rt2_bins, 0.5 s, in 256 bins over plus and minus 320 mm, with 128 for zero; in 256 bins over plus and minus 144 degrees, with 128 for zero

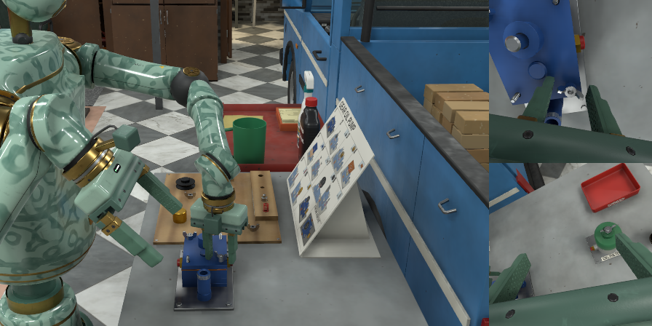R 352 -431 345, 68 -2 -73, -15 -98 -12, 110. L 430 -69 71, 3 2 -100, 93 -37 2, 42. Base. Camera 438 -1152 763, 3 91 -40, 100 -3 1

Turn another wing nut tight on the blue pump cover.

0 128 128 128 128 128 128 0 128 128 128 127 128 150 250 128 128 128
